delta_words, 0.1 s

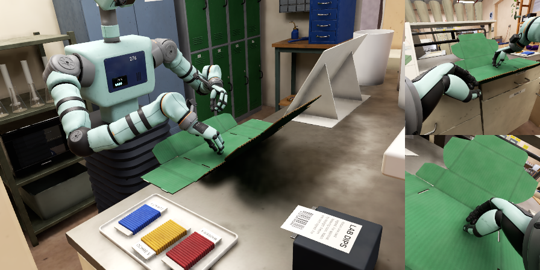R 6 438 899, 30 93 23, 72 -6 -69, 8, tips 13 29 104, 18 49 105, 3 50 105. L 11 390 1156, -35 71 -61, -70 23 68, 9, tips 13 -30 104, 18 -50 105, 3 -52 105. Base. Camera 456, -4 39 92, 100 9 0

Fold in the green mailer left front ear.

R down 8 away 1 tipaway 1 open 4t500500500i500500500m499507504 L right 18 down 23 away 2 tipnear 4 cw 1 tipleft 5 open 2t500501500i500499500m500500501 B500500500
